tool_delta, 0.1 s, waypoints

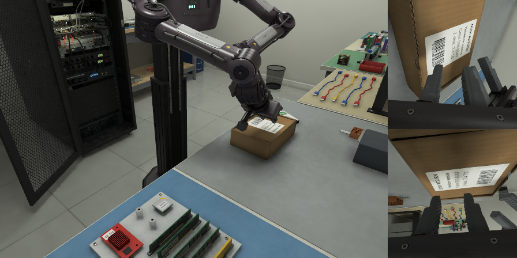R 254 407 781, 48 68 56, -76 0 65, 30. L 219 404 864, 34 64 -69, 51 -74 -44, 25. Base. Camera 520, 0 50 87, 100 0 0

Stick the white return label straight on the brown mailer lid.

R517533413500500501560 L540522428500500500562 B500500500
